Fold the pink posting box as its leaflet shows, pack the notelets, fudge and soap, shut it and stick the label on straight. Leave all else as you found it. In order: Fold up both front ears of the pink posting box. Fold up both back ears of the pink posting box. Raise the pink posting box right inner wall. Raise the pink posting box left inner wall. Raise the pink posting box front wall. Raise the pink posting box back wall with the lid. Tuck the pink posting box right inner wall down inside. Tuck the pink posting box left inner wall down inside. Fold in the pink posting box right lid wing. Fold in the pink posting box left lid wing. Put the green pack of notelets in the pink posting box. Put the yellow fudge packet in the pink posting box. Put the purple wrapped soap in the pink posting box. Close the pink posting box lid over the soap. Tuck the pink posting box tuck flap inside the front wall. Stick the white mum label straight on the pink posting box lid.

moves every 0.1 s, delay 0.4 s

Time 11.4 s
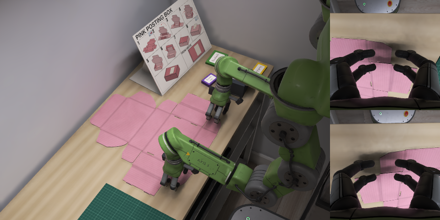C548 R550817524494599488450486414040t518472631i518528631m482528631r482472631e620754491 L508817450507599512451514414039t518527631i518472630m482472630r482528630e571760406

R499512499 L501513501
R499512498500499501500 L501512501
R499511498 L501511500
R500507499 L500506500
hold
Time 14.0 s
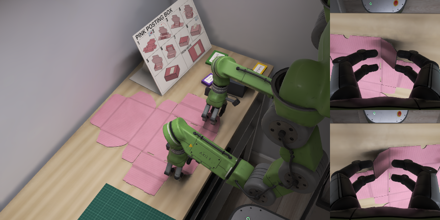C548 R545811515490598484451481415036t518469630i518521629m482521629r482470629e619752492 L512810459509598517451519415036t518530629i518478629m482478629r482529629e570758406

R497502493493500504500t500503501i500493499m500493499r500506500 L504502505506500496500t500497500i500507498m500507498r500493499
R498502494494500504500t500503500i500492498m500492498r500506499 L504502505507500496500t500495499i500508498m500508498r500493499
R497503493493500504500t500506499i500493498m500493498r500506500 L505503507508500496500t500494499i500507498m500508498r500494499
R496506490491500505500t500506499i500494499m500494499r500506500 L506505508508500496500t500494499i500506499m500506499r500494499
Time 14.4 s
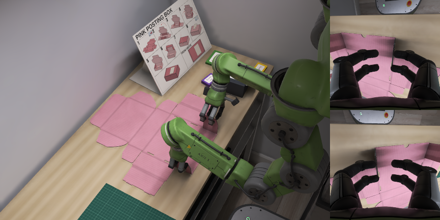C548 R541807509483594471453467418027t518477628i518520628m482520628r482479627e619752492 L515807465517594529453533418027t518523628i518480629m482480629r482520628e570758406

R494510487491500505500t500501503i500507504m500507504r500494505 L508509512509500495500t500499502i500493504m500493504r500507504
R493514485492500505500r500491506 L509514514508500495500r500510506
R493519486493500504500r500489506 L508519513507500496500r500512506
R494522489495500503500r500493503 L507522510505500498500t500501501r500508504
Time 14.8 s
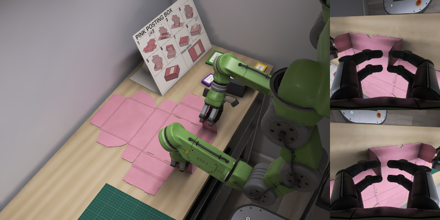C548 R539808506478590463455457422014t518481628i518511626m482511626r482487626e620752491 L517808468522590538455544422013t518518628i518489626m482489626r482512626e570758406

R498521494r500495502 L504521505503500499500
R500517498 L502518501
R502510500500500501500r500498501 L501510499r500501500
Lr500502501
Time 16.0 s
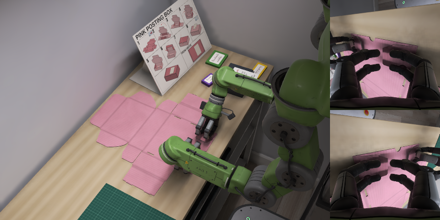C548 R535820499471583452459444428018t518484629i518518630m482518630r482483630e619756492 L521819475528583549458556429018t518516629i518482630m482482630r482518631e570761406

R505479513509500495500t500500499i500502500m500502500r500499499 L491479489491500505500t500501499i500498500m500497500r500500499
R502483514508500495500t500497499i500506500m500506500r500498498 L489483491491500504500t500504499i500494500m500494500r500503499
R497486519508500495500t500499500i500503500m500503500r500501499 L483486493491500505500t500500499i500497500m500498500r500499499
R484490528508500495500t500497500i500505500m500505500r500498499e491496505 L469490500492500505500t500503500i500495500m500496500r500503500e475499515
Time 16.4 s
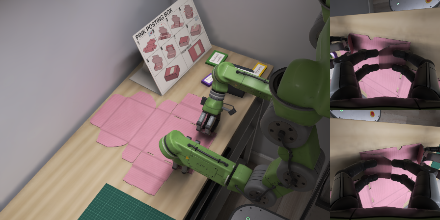C548 R537814503476588459456452424028t518477631i518521630m482521630r482476632e620755491 L519814471524588542456548424028t518523631i518479630m482480630r482524632e571760406

R473494535508500496500t500498500 L456494506493500504500r500502500
R466497539506499495500i500502500m500502500r500499500 L448498509493500503500i500498500
R464499541506499496500 L447500510493500504500
R465504540506500497500 L449504510494500504500
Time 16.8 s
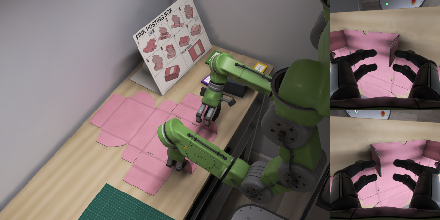C548 R537808511482594470453465419035t518474631i518525630m482525630r482474631e617752493 L512808468517594530453535419035t518526630i518475630m482475630r482526631e568758408

R467508538506501498500 L451507510495500504500
R468513537506501498500 L452512510496500504500
R469517536505500498500 L453517510496500504500
R468521535505500499500 L453521510496499504500
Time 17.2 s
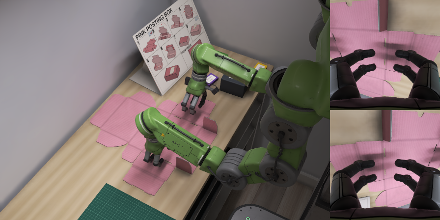C548 R523808527489597478452475416039t518472630i518528631m482528631r482472630e600749502 L490808471513597521452524416040t518528631i518472631m482472630r482528631e551756418

R470522533505500499500 L456521509497499504500
R482514521 L473513505498500503500
L492505501
L502500499
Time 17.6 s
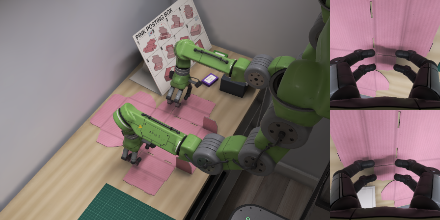C548 R509814543493598484451482415039t518472630i518528631m482528631r482472630e582744513 L470814475510598514451517415040t518528631i518472631m482472630r482528631e533749427

hold
hold
hold
hold
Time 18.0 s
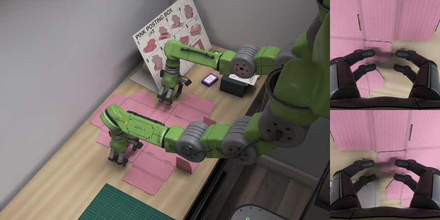C548 R502819551494599487451486414039t518472630i518528631m482528631r482472630e571739520 L460819478508599511451514414040t518528631i518472631m482472630r482528631e522742433

R499500500
hold
L502499499
hold
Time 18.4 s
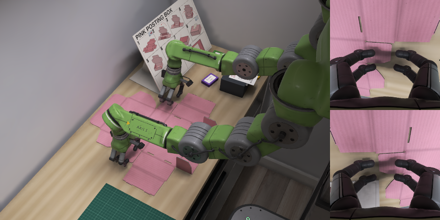C548 R503819550493599488451486414039t518472630i518528631m482528631r482472630e572739520 L460819477507599512451514414040t518528631i518472631m482472630r482528631e522743433

hold
hold
hold
R501505499e496493502 L501505500e496490502
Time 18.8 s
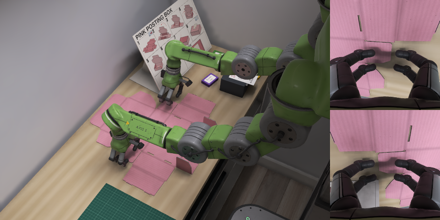C548 R502819551493599488451486414039t518472630i518528631m482528631r482472630e572739520 L460819477507599512451514414040t518528631i518472631m482472630r482528631e522743433

R502510499 L502510500e495490503
R502513499 L502512500e495494503
R502512498 L503512501
R500506495 L503506504
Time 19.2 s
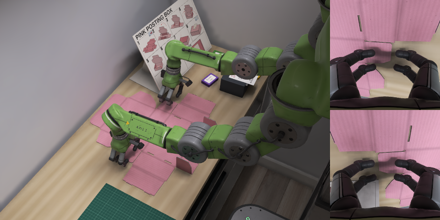C548 R502819551493599488451486414039t518472630i518528631m482528631r482472630e572739520 L460819478507599512451514414040t518528631i518472631m482472630r482528631e522743433

R497502493 L505502506
R496499492 L506500506
R497498491 L506499506
R498494493 L505494505
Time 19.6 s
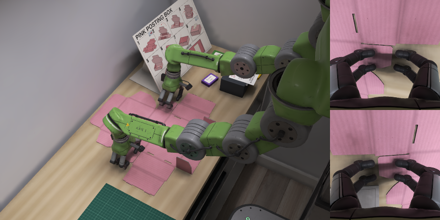C548 R502824550494599487451486414039t518472630i518528631m482528631r482472630e570739521 L461824478507599512451514414040t518528631i518472631m482472630r482528631e521741434

R498489494 L505489504t500497500
R498485494t500503499i500494498m500494498r500508497 L505485505t500497499i500506498m500506498r500492497
R498484492 L505484507
R497485491 L506485508
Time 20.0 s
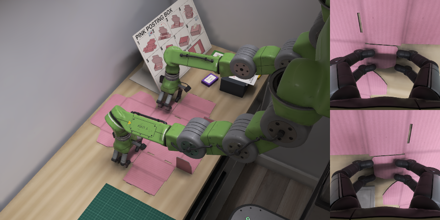C548 R501824548494599488451486414043t518469631i518528631m482528631r482469631e570738519 L462824481507599511451513414043t518531631i518472631m482472630r482531631e521740435

R496487490 L507486509t500495499
R495488488497500501500r500508498 L508487511503500498500
R494488486495500503500 L508488513505500497500r500492498
R493489485492500504500 L509489514508500495500
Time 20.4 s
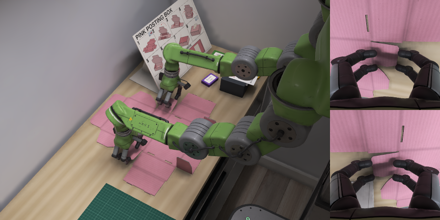C548 R500818547493599488451487414040t518467632i518523629m482523629r482468631e571738518 L463818482507599511451513414040t518533632i518477629m482477629r482532631e523741435

R492490484490500505500 L510490516510500494500
R492493483489500506500t500505499r500508499 L511492516511500494500t500496500r500492499
R492495484489499506500t500504500i500496500m500496500r500509499 L510495516510501494500t500496500i500504500m500504500r500491500
R494498487491499505500t500503500i500495499m500495499r500508499 L508498512509501494500t500497500i500505499m500504499r500492499
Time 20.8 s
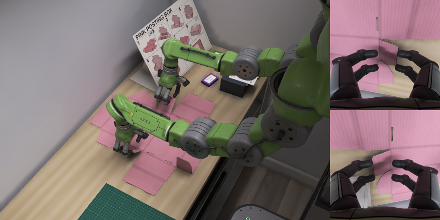C548 R498811543491599485451483415037t518469630i518522629m482522629r482470630e571737517 L465812485508599515451517414038t518532630i518478629m482478629r482531630e524740435

R496500491492500504500t500503501i500493499m500493499r500507500 L506501508508500495500t500497501i500507499m500507499r500493500
R498502493493500503500t500503500i500493498m500493498r500507499 L505502506507500496500t500496500i500507498m500507498r500494499
R498502494494500504500t500505500i500493498m500493498r500506500 L505501505506500496500t500495499i500507498m500508498r500495500
R498503492493500504500t500506499i500493498m500493498r500506500 L505503506507500496500t500494499i500507498m500507498r500495500
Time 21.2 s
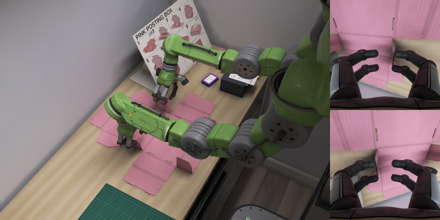C548 R495807537484595472453468418029t518476628i518520629m482520629r482478628e572736518 L468807491516595527452531418029t518524628i518480629m482480629r482522628e524740434

R498503492493500504500t500506499i500494498m500494498r500506499 L505503506507500496500t500494499i500506499m500506499r500494500
R499502495t500500502i500507504m500507504r500493505 L504502503t500500502i500493504m500492504r500507505
Rt500498503r500489506 Lt500502503r500511507
Ri500509504m500509504r500487506 Lr500513507
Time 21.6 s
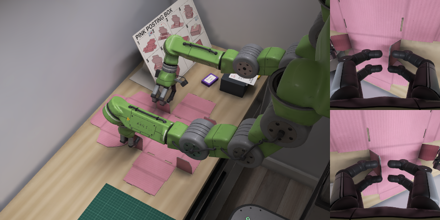C548 R493808534479591464455458421016t518481628i518512627m482512627r482487626e572737519 L470808495521591536455541421016t518520628i518488627m482488627r482513626e523740434

Rr500491504 Lr500508504
Rr500497501 Lr500504501
R501499499r500502499 L501499500501500500500r500498498
R500500498499500501500i500499500m500499500r500505498 L501500500502500500500t500499500m500501501r500495498
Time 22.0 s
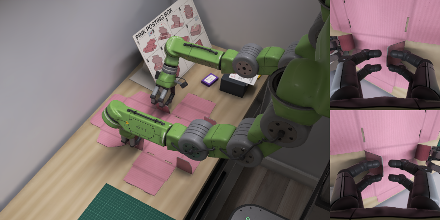C548 R492809532477588459456453423018t518482630i518516630m482516630r482482630e572737519 L471809496524589540456547423018t518518630i518484630m482483630r482518631e523740433

R497504493497500503500t500501500 L504504504504500498500m500501500
R494509488494500504500 L508510510506500496500r500497499
R493516485493500504500 L509516512507500496500t500499500
R494521487494500504500 L508521512506500497500
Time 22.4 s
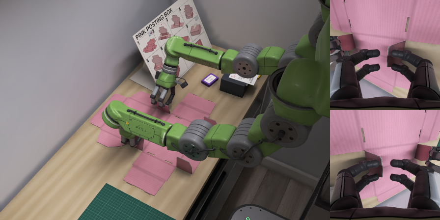C548 R492809532477588459456453423021t518481631i518519630m482519630r482478632e572737519 L471809496524588541456547424021t518519631i518482630m482481630r482522632e523740433

R497522492 L505522507
R500519497499500501500 L503519502t500501500
R502512499 L502512499t500501500
R502505499 L502505498501500500500
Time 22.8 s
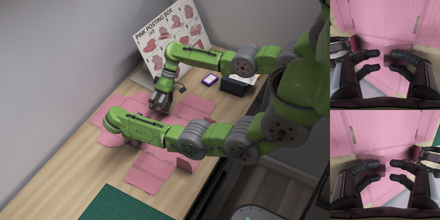C548 R489814527473584452458445428019t518482630i518518630m482518630r482482630e571737520 L473814500528583548459555428019t518518630i518482630m482482630r482518630e521740434

Rt500497501 Lt500503502r500502501
Rt500497502
R502504499t500496502 Lt500504502
Lt500505503r500503502
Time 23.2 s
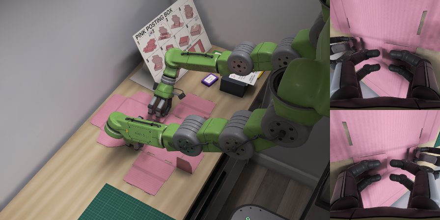C548 R488819526471582451459443428017t518484629i518518630m482518630r482483630e567737522 L474820502528582549459557429017t518516629i518482630m482482630r482516630e518738436

Rt500495502r500498501
R504496503502500498500t500491502i500503500m500503500r500494501 L500495494497500501500t500510503i500497500m500497500r500508502
R508483509507500496500t500493502i500500501m500500501r500497501 L495481487491500504500t500508503i500499500m500499500r500505502
R510474512509500495500t500490502i500505500m500505500r500493500 L493472483489500507500t500510501i500495500m500495500r500507500
R512475510509500495500t500497501i500502500m500502500r500499500 L497473483490500507500t500503500i500498500m500498500r500501499
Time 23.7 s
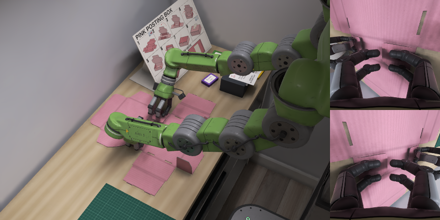C548 R488820526471583451459444428017t518484630i518518630m482518630r482483630e567736522 L474820502528582549459557429017t518515629i518482630m482482630r482516630e518738436

R513480508508500495500t500497499i500506500m500506500r500496500 L502480484492500505500t500502498i500495500m500494500r500504499
R513484507508500495500t500502499i500503500m500503500r500499500 L503484486492500504500t500499498m500497500r500502499
R519488508508500495500t500499499i500506500m500506500r500495500 L508487487491500504500t500501499i500494500m500494500r500504500
R530491508508500495500t500500499i500502500m500502500r500498500 L514490487491501505500t500502500r500503500
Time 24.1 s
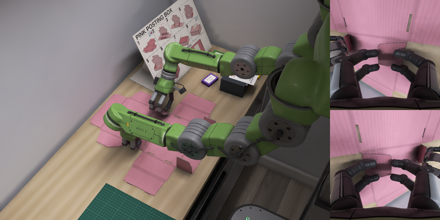C548 R491813531476588460456453423030t518474632i518520631m482520631r482478631e571738519 L471813497522589539456545422031t518526632i518479630m482479630r482523631e522740434

R541493508507500495500t500496500i500505500m500505500r500495500 L520491487491501505500t500504500i500495500m500495500r500505500
R547495508507500496500t500499500i500501500m500501500r500499500 L525491487492500504500t500504502i500498501m500498501r500502501
R550498508507499496500t500496500i500504500m500504500r500496500 L527493488492500504500t500504500i500496500m500496500r500504500
R550500509506499496500t500500499i500499500m500499500r500501500 L527498491491500505500t500505504i500494505m500494505r500506505
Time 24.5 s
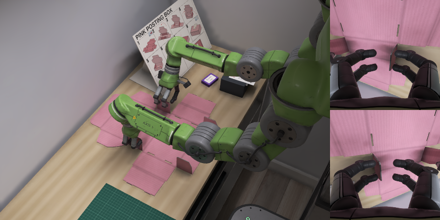C548 R498808534482594471453466419035t518474631i518525631m482525631r482475631e575739516 L473807491516595528453532418037t518527630i518474630m482474630r482526630e528742432

R545505515505500496500t500499500i500502500m500502500r500498500 L526504496491500505500t500505504i500492506m500492506r500508506
R539513523505500496500t500501500i500499500m500499500r500501500 L527512502491500504500t500506509i500492509m500492509r500508509
R532520529504500496500 L527518508492500504500t500504505i500496505m500496505r500505505
R526524533503500497500t500501500 L528522512492500504500t500508510i500493509m500493509r500507509
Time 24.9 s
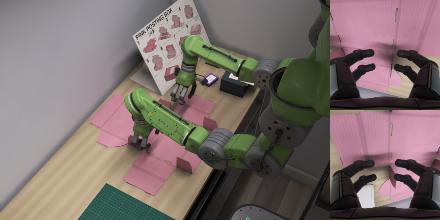C548 R517806538487597481452477415042t518471631i518528631m482528631r482471631e589744510 L483804485509598517451519415046t518532631i518470631m482470631r482530631e538746429

R517519526 L522517509494500503500
R508509512 L512508504497500502500
hold
hold
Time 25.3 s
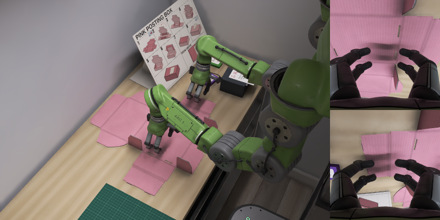C548 R532812549492599486451484415040t518472630i518528631m482528631r482472631e598747509 L494810487502600504450505413062t519538640i518461640m482461640r482540640e546749429

R500498498501500500500
hold
L500500499
hold
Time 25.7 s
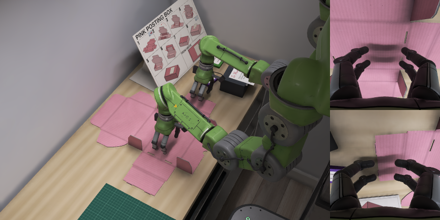C548 R536816554493599487451485414040t518472630i518528631m482528631r482472631e598748511 L498813489500600500450500413073t519544647i518455646m482455646r482544646e549750431

hold
R500500500
hold
R500499499 L501499499
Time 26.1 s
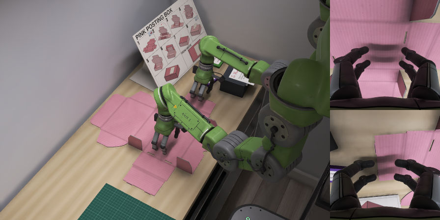C548 R536816554493599488451486414040t518472630i518528631m482528631r482472631e598748511 L498813489500600500450500413073t519544647i518455646m482456646r482544646e549750431

hold
hold
R501507499 L501515499
R501515499 L501528499
R501519500 L501528498
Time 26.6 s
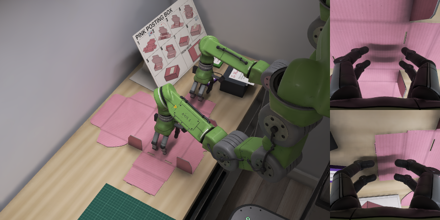C548 R535816554493599488451486414040t518472630i518528631m482528631r482472631e598748511 L498813488500600500450500413073t519544647i518455646m482456646r482544646e549750430

R500518499 L500518499
R499511497 L502514498
R496505494 Li500500501m500500501r500499501
R494501494 L501514497
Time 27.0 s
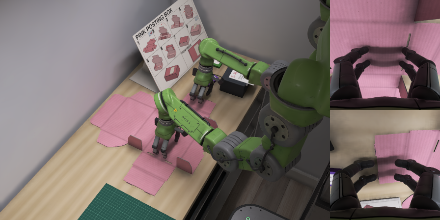C548 R535820554493599488451486414040t518472630i518528631m482528631r482472631e598749511 L498820489500600500450500413073t519544647i518455646m482456646r482544646e549751431

R494500494 Li500499502m500499501
R496494495
R496489495t500503500 Lt500498500r500498502
R496486494t500501500i500497499m500497499r500504498 Lm500498501r500497502
